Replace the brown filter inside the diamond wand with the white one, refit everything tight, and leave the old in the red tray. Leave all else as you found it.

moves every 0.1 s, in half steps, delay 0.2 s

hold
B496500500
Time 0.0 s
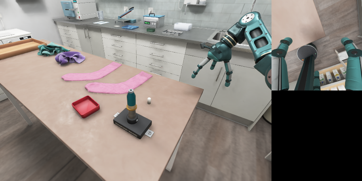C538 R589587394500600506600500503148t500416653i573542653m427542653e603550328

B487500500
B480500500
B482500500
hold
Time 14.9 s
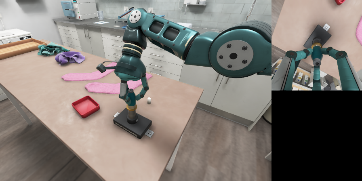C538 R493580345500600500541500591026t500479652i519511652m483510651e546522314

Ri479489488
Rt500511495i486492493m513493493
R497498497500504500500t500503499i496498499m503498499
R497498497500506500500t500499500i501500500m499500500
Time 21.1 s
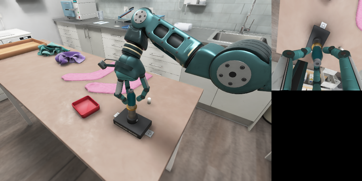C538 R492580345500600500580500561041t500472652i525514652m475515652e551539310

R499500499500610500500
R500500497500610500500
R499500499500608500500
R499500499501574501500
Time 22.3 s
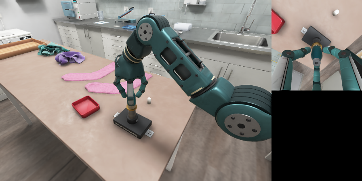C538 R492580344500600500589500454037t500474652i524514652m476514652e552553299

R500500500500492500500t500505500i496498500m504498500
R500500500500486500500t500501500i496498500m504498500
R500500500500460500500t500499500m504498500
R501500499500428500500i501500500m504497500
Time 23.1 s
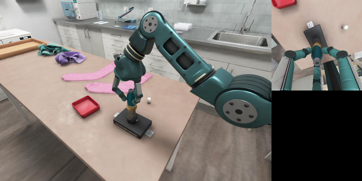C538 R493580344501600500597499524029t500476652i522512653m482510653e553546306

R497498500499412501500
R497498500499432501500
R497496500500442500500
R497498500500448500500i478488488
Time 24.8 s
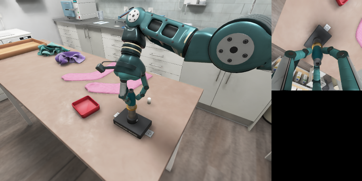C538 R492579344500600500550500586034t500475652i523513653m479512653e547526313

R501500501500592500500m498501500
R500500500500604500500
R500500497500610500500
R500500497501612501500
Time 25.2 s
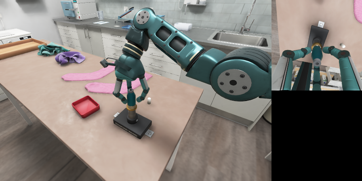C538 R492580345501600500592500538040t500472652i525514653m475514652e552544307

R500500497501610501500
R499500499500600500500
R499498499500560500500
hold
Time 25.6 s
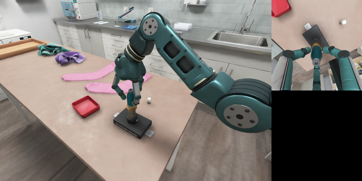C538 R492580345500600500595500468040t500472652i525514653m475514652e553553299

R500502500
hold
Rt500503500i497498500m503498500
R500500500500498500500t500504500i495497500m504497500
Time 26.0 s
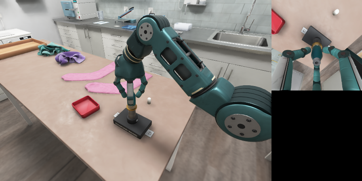C538 R492580345500600500588500452040t500472652i525514653m475514652e552553298

R500500500500494500500t500504500
R500500500500494500500t500504500i495497500m504497500
R500500500500494500500t500504500i499500500m504497500
R500500500500492500500t500502500m504497500
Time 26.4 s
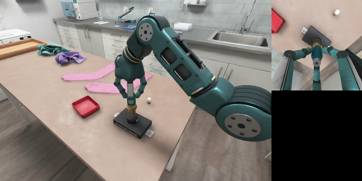C538 R492580345500600500589500454031t500476652i521512653m479512653e552553299

R500500500499484499500t500499500m505497500
R501500499499456499500t500505498i491495496m506497497
R500500500500426500500t500511495i484491492m513493493
R501500501500404500500t500515494i481489490m515492491
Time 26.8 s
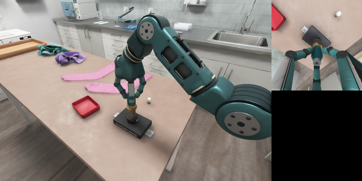C538 R492580344500600500594499465029t500476653i521512653m482510653e553552300

R501498501500394500500
R499498501499390501500t500515494i480488490m516491491
R499498501499394501500t500516492i478487488m518490489
R497496500499414501500t500517492i478486487m519489488
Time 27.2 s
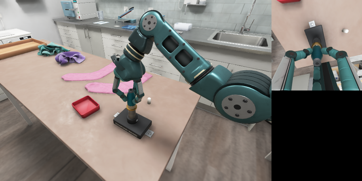C538 R492580345501600500593499536026t500478652i520511652m483510652e552543308

R497498500499436501500i478486487
R497498500500444500500i478486487
R497496500500450500500
R497496497500470500500
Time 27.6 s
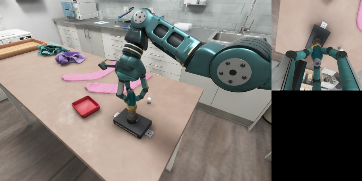C538 R493580345500600500552500585025t500479652i519511652m483510652e547527313

hold
Ri478486488
hold
R497498497t500512495i484490492m514492493
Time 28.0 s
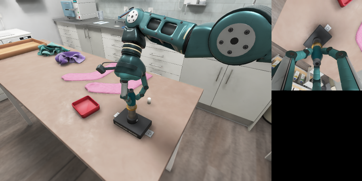C538 R493580345500600499540501592025t500479652i519511652m483510652e546520314

R497498497503504500500t500503499i495497498m504498498
R497498497503506500500t500499500i501500500m499500500
R497498497500506500500t500499500m499501500
R499498499500508500500t500498500i501501500m499501500
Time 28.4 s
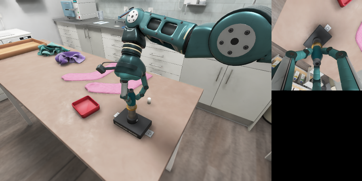C538 R493580345500600500542500591028t500478652i520512653m482510652e546522314

R499500499500512500500t500497500i501501500m499501500
R500502500501522499500t500496500i504502499m496502499
R500502500501546499500t500496500m495503499
R500500500500572500500i502501500
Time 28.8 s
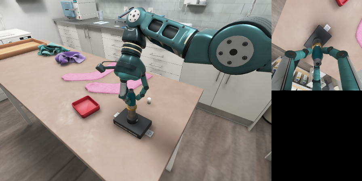C538 R492579345500600500548500588032t500476652i522513653m480512653e547527313

R501500501500592500500
R501500501500604500500t500499500
R500500497500610500500m500500501
R500500497501610501500
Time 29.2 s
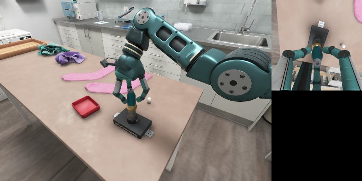C538 R492580345501600500588499547040t500472652i525514652m475514652e552544307

R499500499503610500500
R499500499500600500500
R497500497500560500500
hold
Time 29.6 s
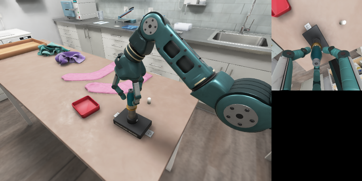C538 R492580345500600500592500460040t500472652i524514653m475514653e553553299

hold
R501500501500500500500
hold
Rt500503500i497498500m503498500
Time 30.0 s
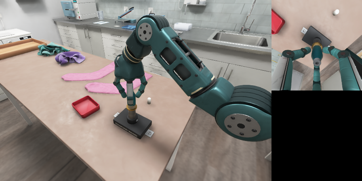C538 R492580345500600500588500452040t500472652i524514653m475514653e552553299

R501500499500496500500t500504500i495497500m505497500
R501500499500494500500t500504500
R500500500500494500500t500504500i495497500m505497500
R500500500500494500500t500504500i498499500m505497500
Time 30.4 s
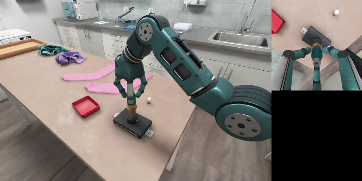C538 R492580345500600500588500453034t500475652i522512653m478513653e552553299

R500500500500492500500t500499500i500500499m505497500
R500500500500484500500t500501500i498499499m502499499
R500500500499456499500t500508497i489493495m509495495
R500500500499426499500t500513495i482490492m515491491
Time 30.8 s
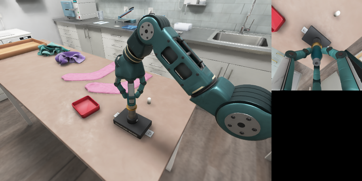C538 R492579345500600500591500459029t500476653i521512653m482510653e553553299

R499500501500404500500t500513495
R499498501499394501500t500513494i482490491m516491491
R499498501499390501500t500514494i480489490m518490490
R497498500499394501500t500516493i478488488m520489489
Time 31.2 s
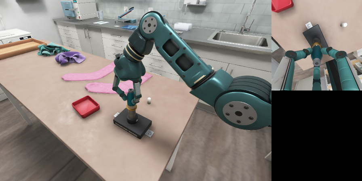C538 R492580345501600500599499516026t500478652i519511652m483510652e553546306

R499498499499416501500t500517492i477487487m521488488
R499498499499434501500
R497498500500442500500
R497498497500450500500
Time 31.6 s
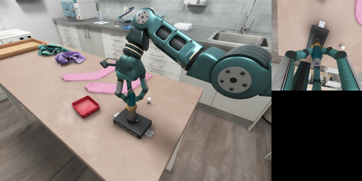C538 R493580345500600500565500576025t500478652i519511652m483510652e549532312

R497498497500472500500
R497498497500490500500
hold
hold
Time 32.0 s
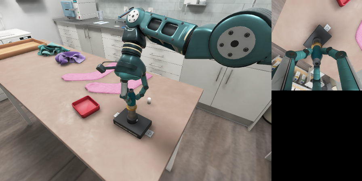C538 R493580345500600499540501591025t500478652i519511652m483510652e546519314

R497498497501504499500t500512495i484491492m515492492
R497498497501506499500t500503499i495497498m504497498
R497498497501506501500t500499500i501500500m499500500
R497498497501508501500t500499500m499501500
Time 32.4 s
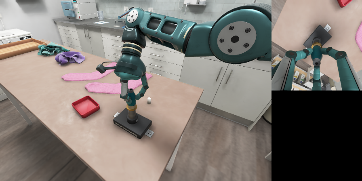C538 R493580345501600500541500591026t500478652i519511652m483510652e546520314

R497500497500512500500t500498500i501501500m499501500
R499502499501520499500t500497500i502501500m499501500
R500502500501544499500t500495500i504502499m495503499
R500502500500570500500t500497500m495503499
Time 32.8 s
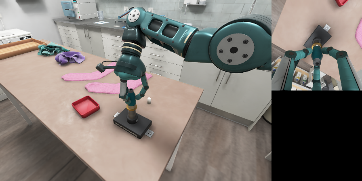C538 R492579345500600500547500588031t500476652i521512653m480512653e547526313

R501500499500590500500t500498500m495503499
R503500500500604500500i501501500m498501500
R501500499500610500500
R500500497500610500500
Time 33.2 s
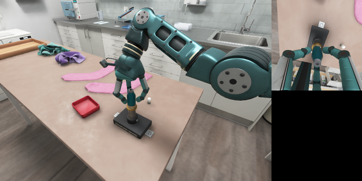C538 R492579345501600500587499549040t500472652i524514652m475514652e552543308

R497500497501610499500
R499500499503602500500
R499500499501564501500
R499500499500524500500
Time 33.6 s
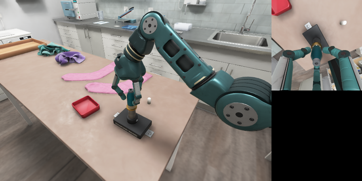C538 R492579345501600500595499470040t500472652i524514652m475514652e553552300

hold
R501500501
hold
hold
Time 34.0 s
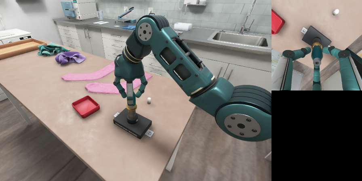C538 R492579345500600500587500452040t500472652i524514652m475514652e552553299

R499500499500496500500t500505500i497498500m504498500
R500500500500494500500
R501500501500494500500t500505500i497498500
R501500501500494500500t500505500i497498500m504498500
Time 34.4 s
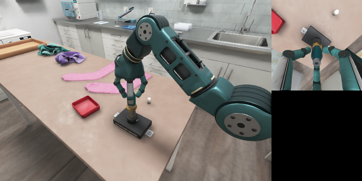C538 R492580345500600500588500453037t500474652i523514652m476514652e552553299

R500500500500494500500t500501500i497498500m504498500
R501500499500486500500t500499500i497498501
R501500499500458500500i501500500m504498500
R501500499500428500500t500505499i497498499m503498499
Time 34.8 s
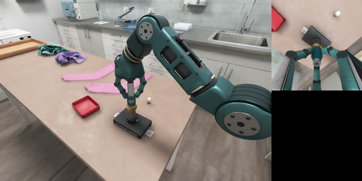C538 R492580345500600500592500460029t500477653i520512653m481511652e552552299

R500498500500406500500t500513495i489493494m510494495
R500498503499396501500t500519492i480488489m517490490
R499500501497390500500t500519491i477487487m519489488
R499498501499392501500
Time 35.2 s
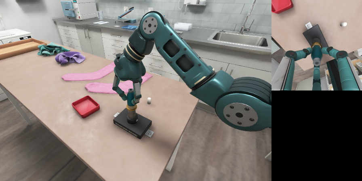C538 R492580345501600500597499524027t500478652i520512652m483510652e553547306

R497498500499412501500i479487488
R497498500500432500500i479487488
R497498500500442500500i479487488m518489490
R497498500500448500500
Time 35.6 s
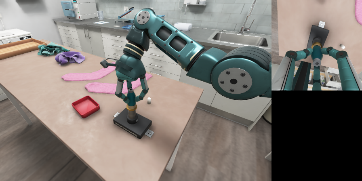C538 R493580345500600500566500576026t500479652i520511652m483510651e549532312

R497498497500470500500
hold
hold
Rt500512494i485490492m513492493
